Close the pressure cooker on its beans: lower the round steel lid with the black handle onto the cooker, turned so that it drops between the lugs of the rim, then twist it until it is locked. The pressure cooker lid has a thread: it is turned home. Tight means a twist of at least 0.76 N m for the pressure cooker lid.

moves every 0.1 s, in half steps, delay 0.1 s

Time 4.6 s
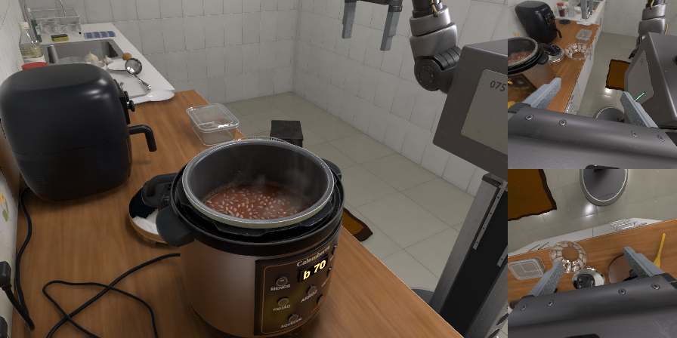C532 R562543452500600500546500411110e592483510 L631541378446551567582515555110e689552289

hold
R496500499502496501500
R484500499506490502500e514492478
R471502498509482504500e525486459
R460502495513476506500e529484445
R452504493514470507500e524488434
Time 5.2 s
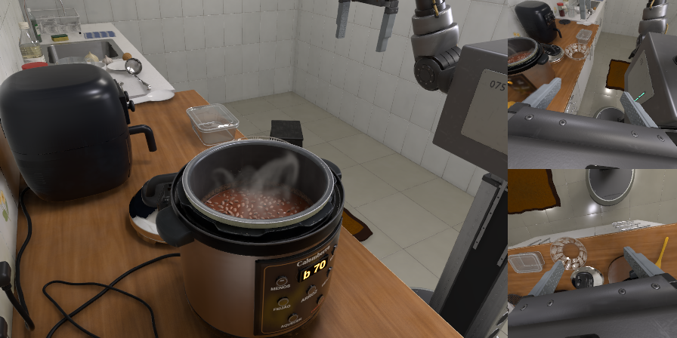C532 R558544452498600504554504416110e594481505 L631541378446551567582515555110e689552289

R447504494517466506500
R443506496519464508500
R443506496518464509500
R444506494518464509500e486512441
R442506493519464508500e473518446
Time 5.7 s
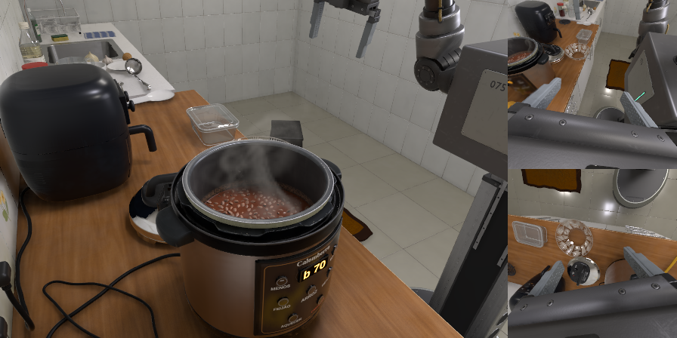C532 R545545451489598517575519437110e598480488 L631541378446551567582515555110e689552289

R442506493519464508500e467522452
R439508494519464508500e470522461
R442508493518464509500e472522465
R442508493518466509500e474520471
R445508493518466509500e476518475
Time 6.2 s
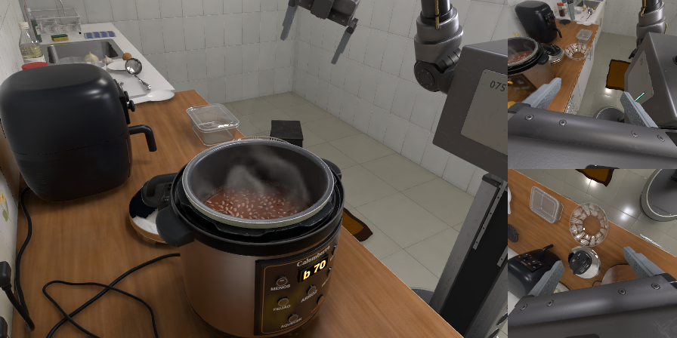C532 R530546449476593527589532467110e591485477 L631541378446551567582515555110e689552289

R442510493519464508500e476518478
R443510492519464508500e478518483
R443512492519464508500e477516487
R443512492516464508500e478514493
R443512492516464508500e479516496
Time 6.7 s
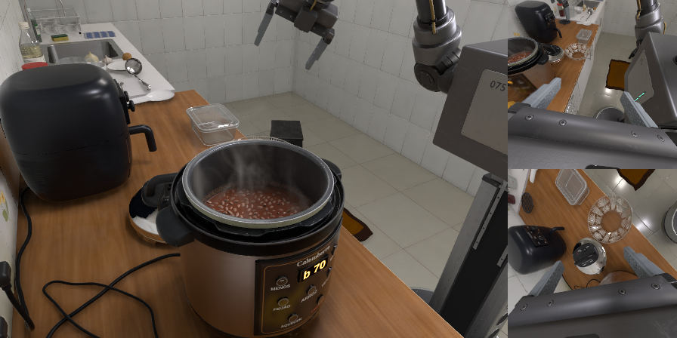C532 R516549447462587532592540501110e585490472 L631541378446551567582515555110e689552289

R443514492518466509500e479516496
R444514490518464509500e478514497
R444516490519464508500e477514502
R447518489517464506500e478514505
R444518490516464508500e476514508
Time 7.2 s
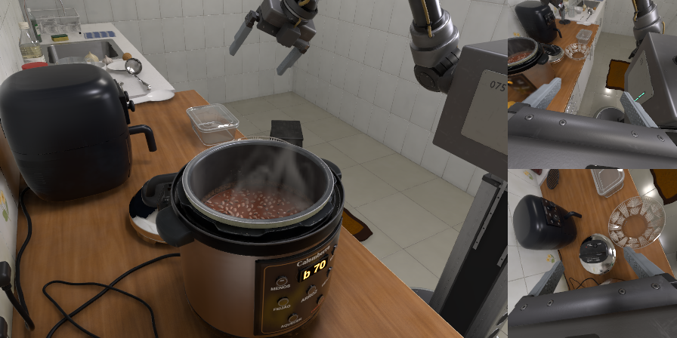C532 R502553445447579531584543534110e580493471 L631541378446551567582515555110e689552289

R446520491518464509500e471516512
R447522489518464509500e469518515
R450524489519464508500e464522519
R449524491517464506500e458526525
R450526489517464506500e459528526
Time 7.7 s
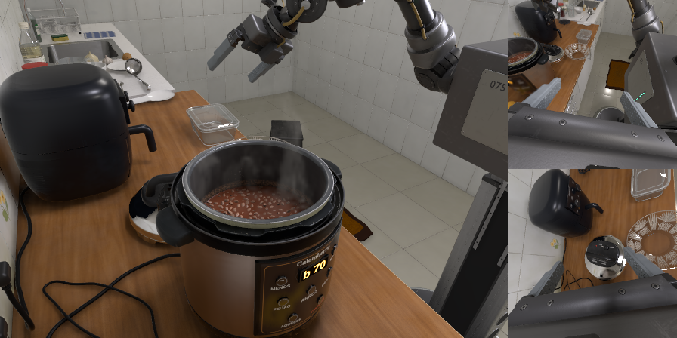C532 R490557442435572525568540562110e572498473 L631541378446551567582515555110e689552289

R452530490516464508500e457532529
R454532489518464509500e454536534
R455534488518464509500e450540539
R457534489516464508500e452544540
R459536490517464506500e453548543
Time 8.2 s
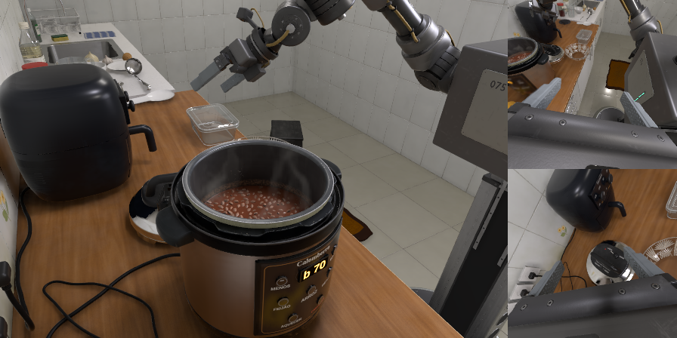C532 R477566439424564512540531586110e561506481 L631541378446551567582515555110e689552289

R463538490519464508500e454550544
R466540490518464509500e456552545
R468544491516464508500e457558548
R470546490516464508500e460560550
R472546491516464508500e469550544
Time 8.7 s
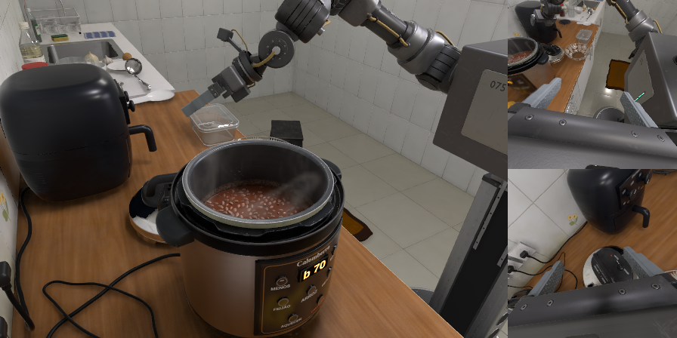C532 R468576437419558497509518598110e550519491 L631541378446551567582515555110e689552289

R477548492517464506500e478540541
R479550491519464508500e479546543
R484554492516466508500e478550541
R484558495513472506500
R488564497509480504500
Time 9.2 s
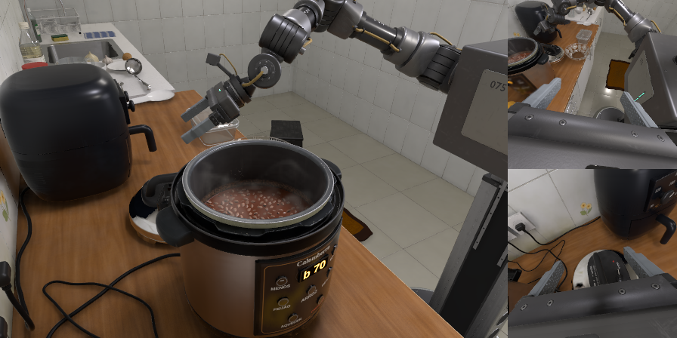C532 R463588434418555481479503598110e544531502 L631541378446551567582515555110e689552289

R491568496
R495560497e484548506
R498542499e487540508
R499524502e493526510
hold
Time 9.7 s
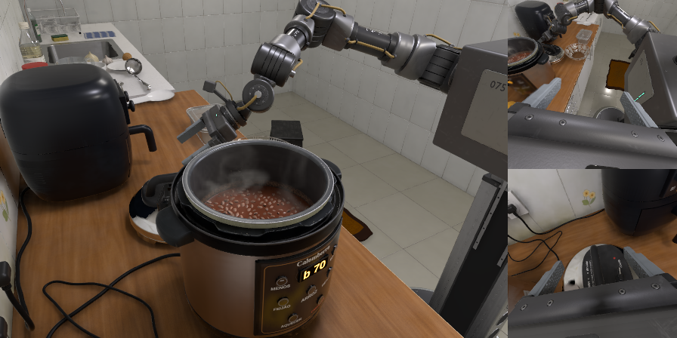C532 R461602434419554478473499596110e540542504 L631541378446551567582515555110e689552289

R502502501
hold
hold
R492512497500500500460
R486528496500500500460
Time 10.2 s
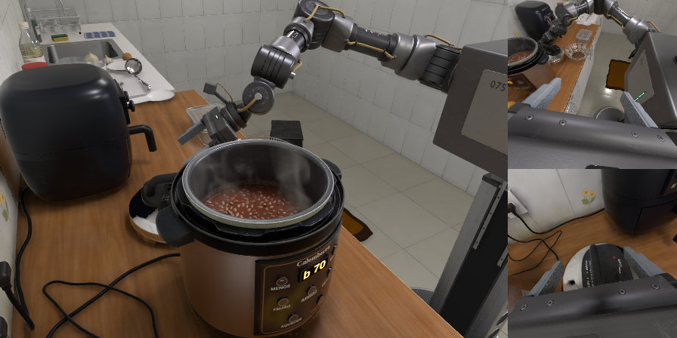C532 R461603434419554478473500596110e540543505 L631541378446551567582515554110e689552289

R483546494500500500460
R483554494500500500460
R484552495500500500471
R488548497
R491540499
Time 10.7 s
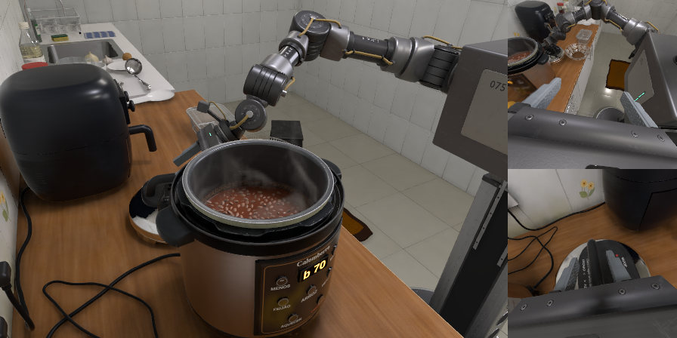C532 R457614433419555478473499596050e538550501 L631541378446551567582515555110e689552289

R496532499
R498522499
R498514499
hold
hold
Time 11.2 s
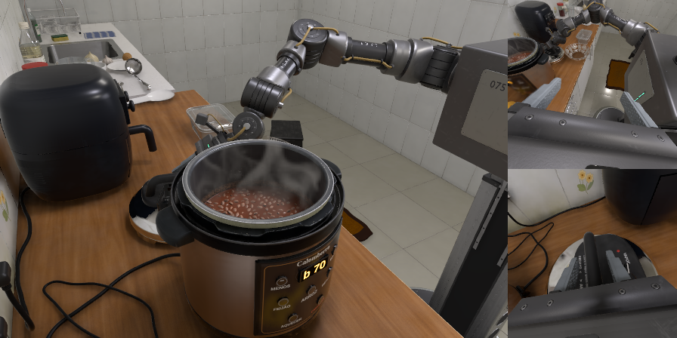C532 R456621432419555478473499596050e537555500 L631541378446551567582515554110e689552289

hold
R500498500500500500460
R500500500500500500460
R500500500500500500460
R500500500500500500460
R500498500500500500472
hold
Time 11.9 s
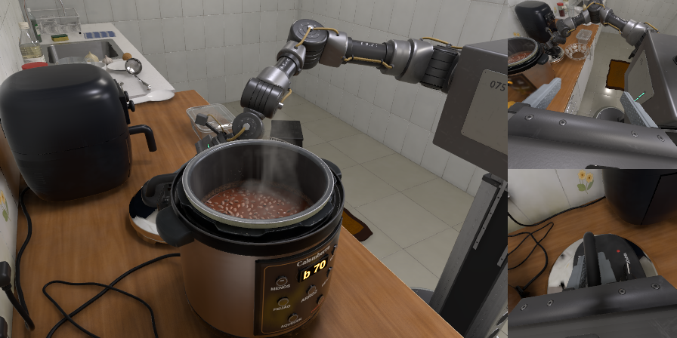C532 R456621432419555478473499596022e537555500 L631541378446551567582515554110e689552289

hold
R500488500
R500472500
R500444500e507466504
R503416499499498502500e509452508
R507390500498492503500e512442522
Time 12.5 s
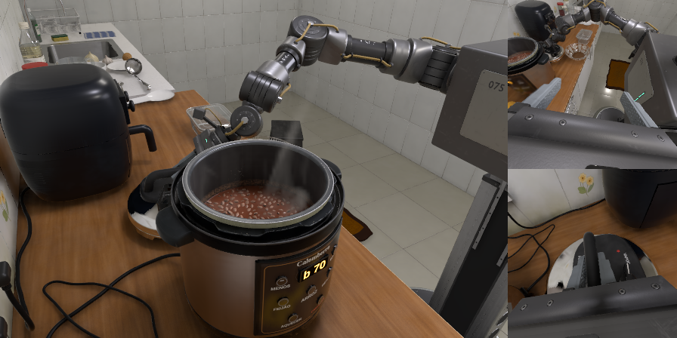C532 R455616432420555478473500596022e537552500 L630541378446551567583515554110e689552289

R507374500498484503500e514438533
R503368499499480502500e519438536
R503370499499478502500e520442532
R502372497499478502500e521446526
R504368498501476503500e522448521
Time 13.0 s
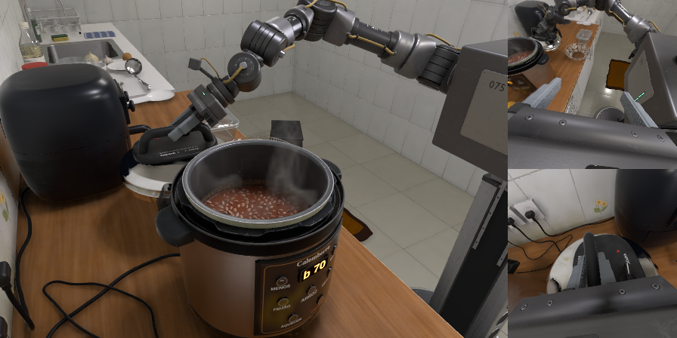C532 R456590432424555467461500592022e541538507 L631541378446551567582515554110e689552289

R505368496501476503500e523450513
R507370497498478503500e523448505
R510374492498478503500
R516376482499478502500
R535390458501478503500
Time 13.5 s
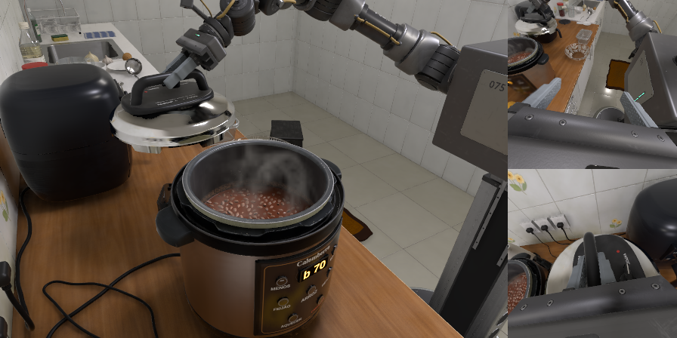C532 R457557431433555450441500581022e547526510 L631541378446551567582515554110e689552289

R554412432501478503500
R570440412499478502500
R575460403499476502500
R579480401499476502500
R578490403499476502500
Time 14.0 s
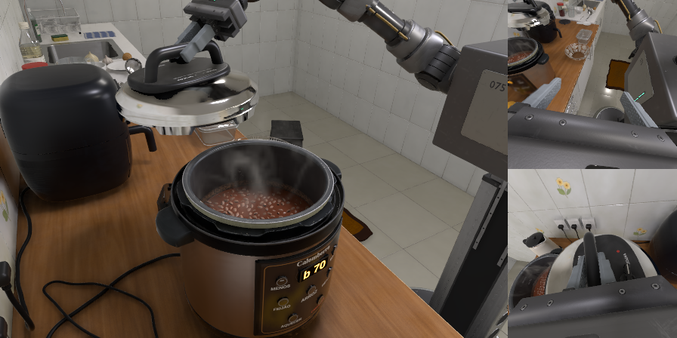C532 R469541414443555439428500569022e551517501 L631541378446551567582515554110e689552289

R579500401499476502500
R580502399499476502500e506494458
R582508400500476500500e505496456
R579512404500478500500e504500453
R572514415499480502500e502506453
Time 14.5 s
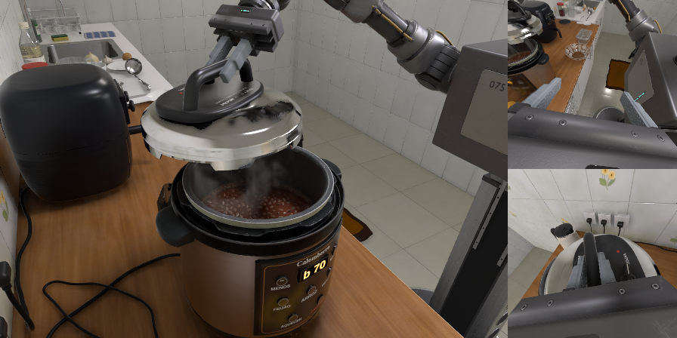C532 R489543386458555428414500551022e552516491 L631541378446551567582515554110e689552289

R561514428499482502500e503508459
R548514445e503506466
R537514457e501504472
R524510478e501502484
R517508489e500502493
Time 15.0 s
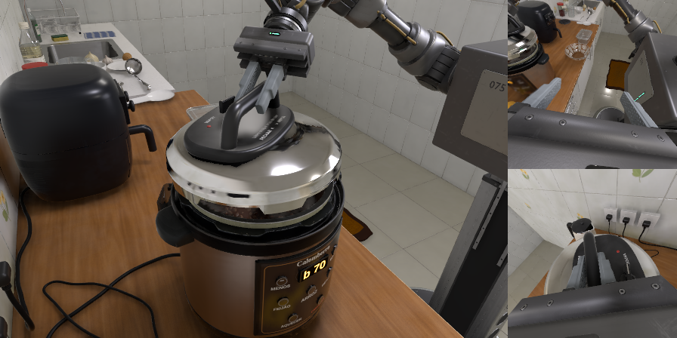C532 R501548370464554424409500542022e552518481 L631541378446551567582515554110e689552289

Re498502499
hold
R502494504
hold
hold
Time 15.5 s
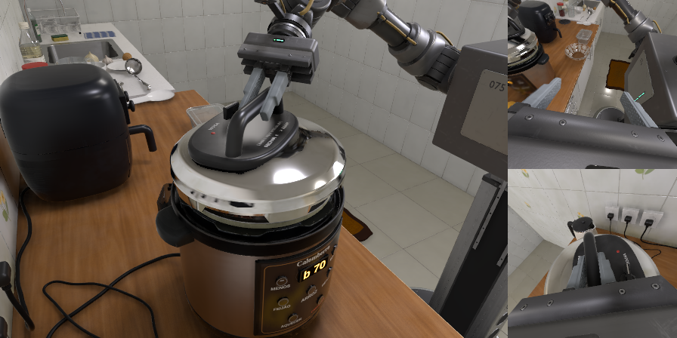C532 R502549369465555424409500543022e552519480 L631541378446551567582515554110e689552289

hold
hold
R504490505
hold
R505490503
hold
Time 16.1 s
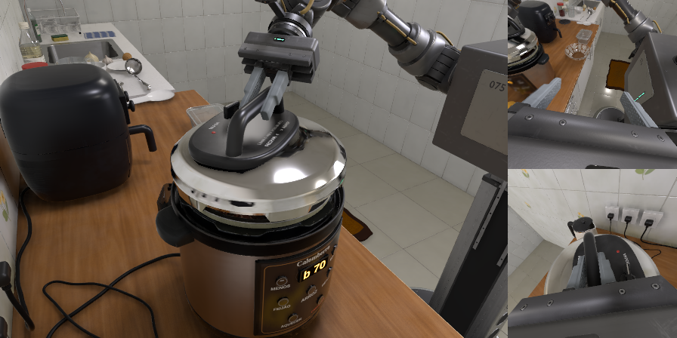C532 R502549369465555424409500542022e552518480 L631541378446551567582515554110e689552289

hold
hold
R503496502
R505500503499498502500
R505504503499498504500
R505506503
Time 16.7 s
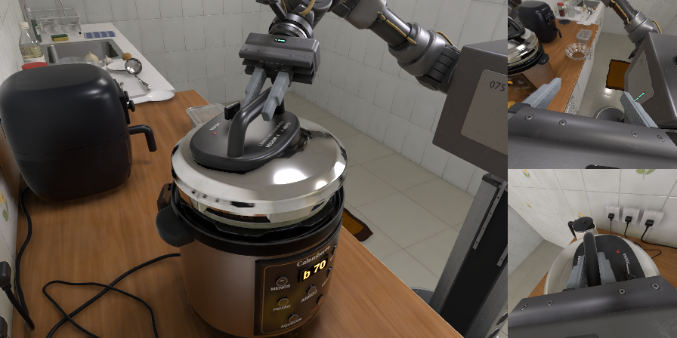C532 R503549369465554424409500542022e552519480 L631541378446551567582515554110e689552289

R503506502
R503504502499500502500
R506504502
R506506502
R505506503499500502500
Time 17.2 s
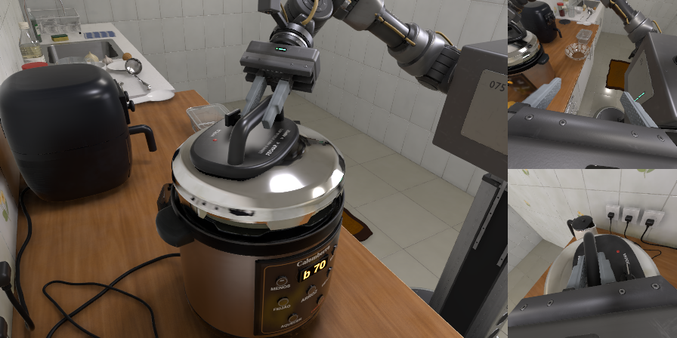C532 R503553369464554424409498542022e551520481 L631541378446551567582515554110e689552289

R502506504
R503506502
R503506502
R503506502
R502506504
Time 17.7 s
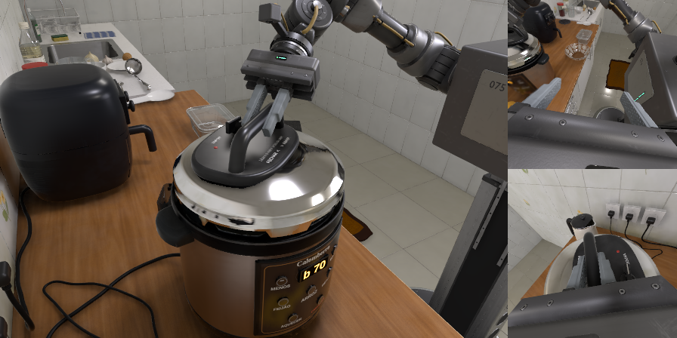C532 R503556369464554424409498542022e550522482 L631541378446551567582515554110e689552289

R502506504
R502504504
R503504502
hold
hold
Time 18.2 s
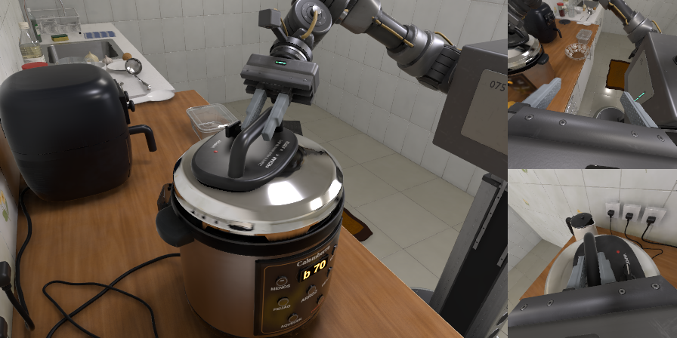C532 R503557369464553423409498542022e549523482 L631541378446551567582515554110e689552289

R503506502502506501500
R502506504502512501500
R502506504502522501500
R499506504500530500500
R499506504501536498500e522478462
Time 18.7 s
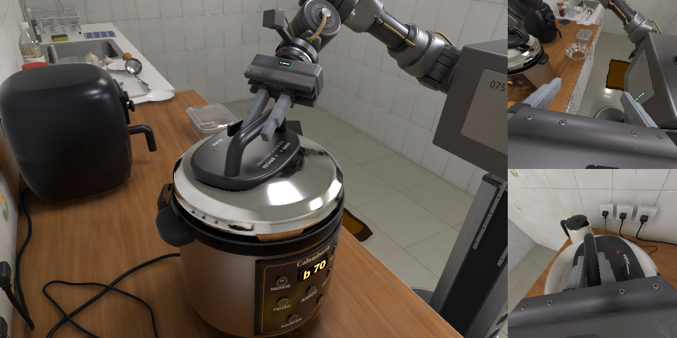C532 R503557369457553427413498549022e550521481 L631541378446551567582515555110e689552289

R499506504501538498500
R501506506503540499500
R501506506502536501500
R501506506503530499500
R502506504501524498500
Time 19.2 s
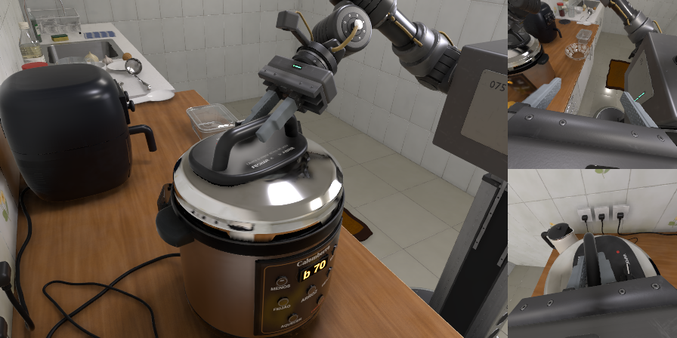C532 R502557370437552443432498573022e556517471 L631541378446551567582515554110e689552289

R502506504501520498500
R502506504501516498500
R503506502503512499500
hold
R503506502
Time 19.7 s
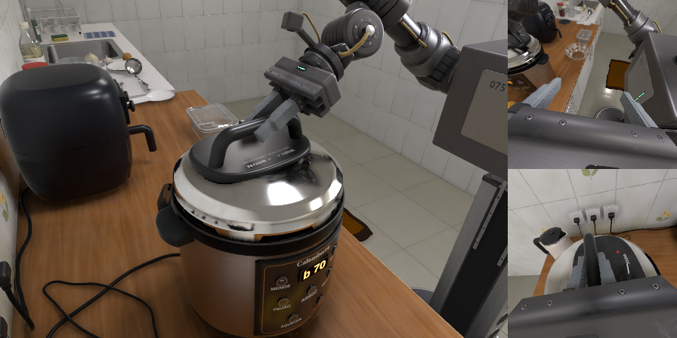C532 R502557370430552451442498581022e559516465 L631541378446551567582515554110e689552289

R503506502501506498500
hold
hold
R503506502501506498500
R503506502501508498500
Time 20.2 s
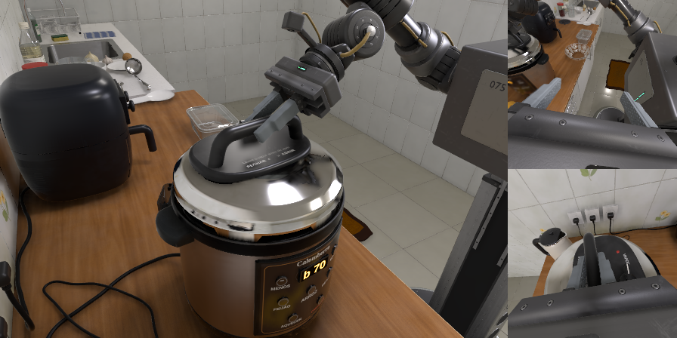C532 R502557370430552452442498582022e559516465 L631541378446551567582515554110e689552289

hold
hold
R503506502503508499500
hold
hold
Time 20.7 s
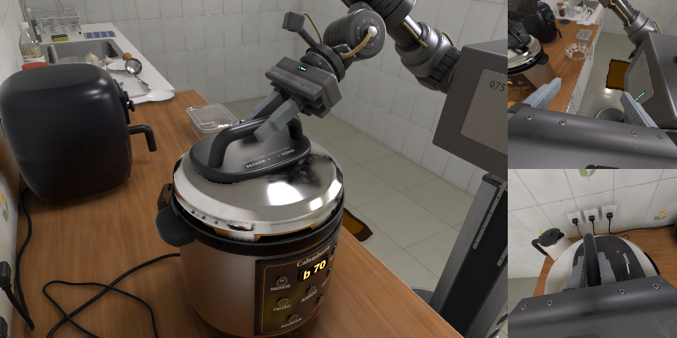C532 R502557371429552453444498583022e559516464 L631541378446551567582515554110e689552289

R503506502501508498500
hold
R503506502501510498500
hold
hold
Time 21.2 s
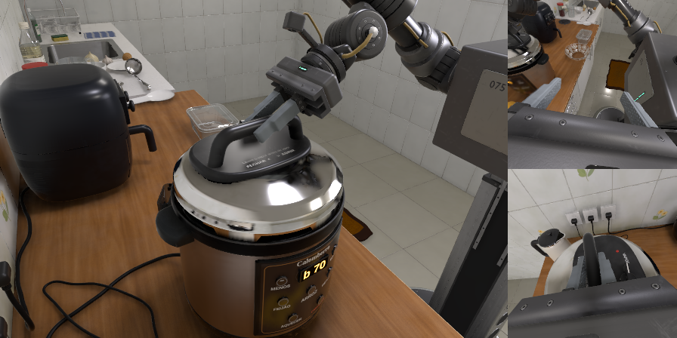C532 R502557371428553454445498584023e560516463 L631541378446551567582515554110e689552289

R503506502503508499500
hold
R503506502503510499500
hold
R503506502501510498500
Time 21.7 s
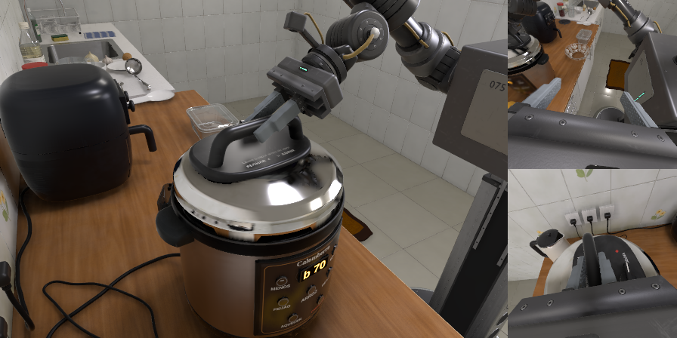C532 R502557371428552455446498584023e560516462 L631541378446551567582515554110e689552289

hold
R503506502501510498500
R502506504503512499500
R502506504503514499500
R501506503501514498500
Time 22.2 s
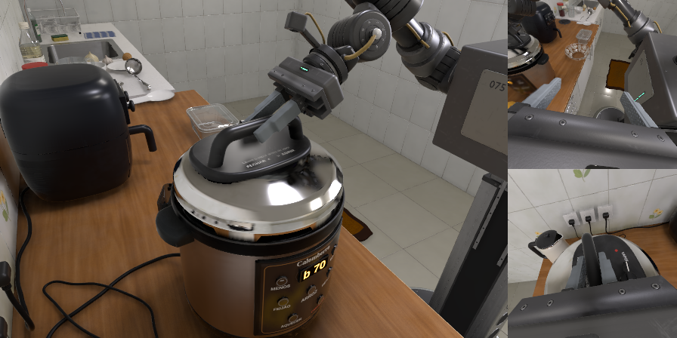C532 R502557371427553457449498586025e561516461 L631541378446551567582515554110e689552289

R502506501501514498500
R502506501501514498500
R502496501500500500500
hold
hold
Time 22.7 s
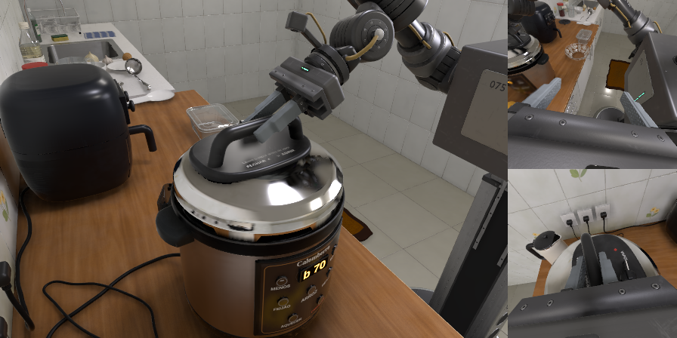C532 R502557371427553458449498586025e562516459 L631541378446551567582515554110e689552289

R502496501499504502500
hold
R500500500499504502540
R500498500499506502540
R502500501500506500540
R500498500
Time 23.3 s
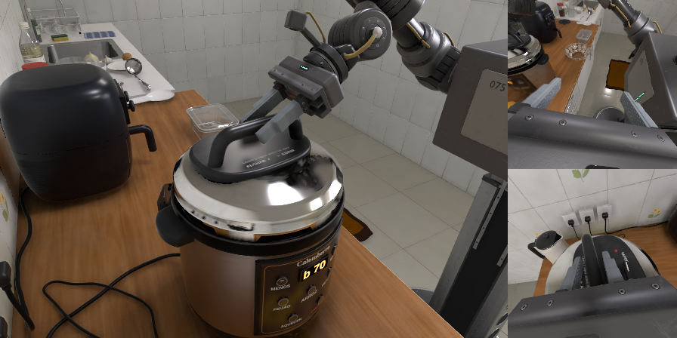C532 R502557371427553458449499586037e561516460 L631541378446551567582515554110e689552289

R499496502
R501488503500500500500
R504478505
R508460505
R514446507
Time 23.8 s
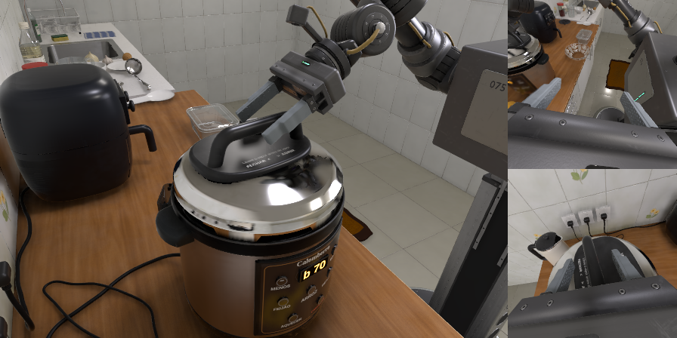C532 R502554371426553459451499587069e563515460 L631541378446551567582515554110e689552289

R523428513
R528418519
R532420521
R530434520
R525452514
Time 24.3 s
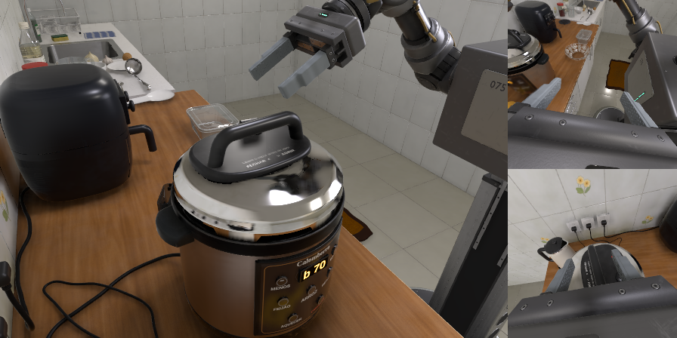C532 R507538374426553459451498587069e568506462 L631541378446551567582515554110e689552289

R515470510
R508484505
hold
hold
hold
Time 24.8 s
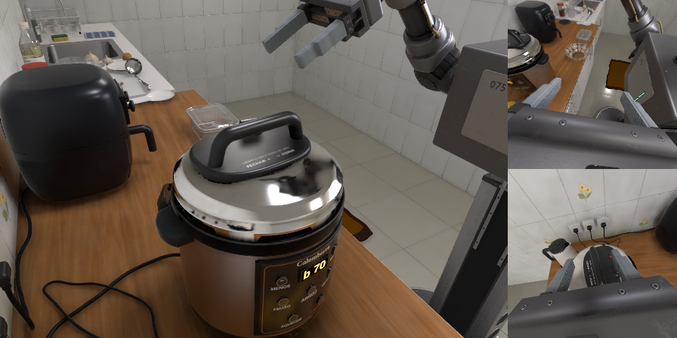C532 R511530376426553459451499587069e572502464 L631541378446551567582515554110e689552289

hold
hold
R498502499
R497504498
hold
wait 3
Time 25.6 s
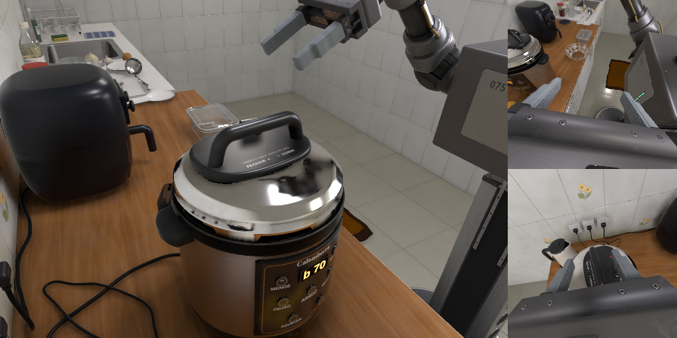C532 R511531376426553459451498587069e572503464 L631541378446551567582515554110e689552289

hold
hold
hold
hold
hold
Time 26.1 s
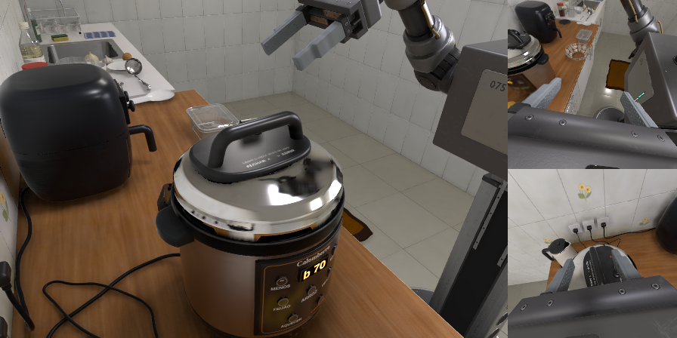C532 R511531376426553459451498587069e571503464 L631541378446551567582515554110e689552289

hold
hold
hold
hold
hold
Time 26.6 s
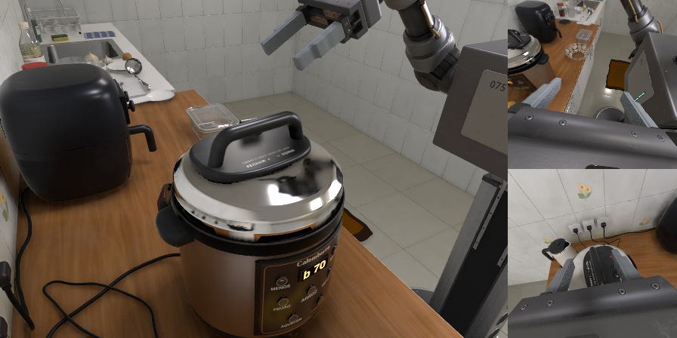C532 R511531376426553459451498587069e571503464 L631541378446551567582515554110e689552289

done
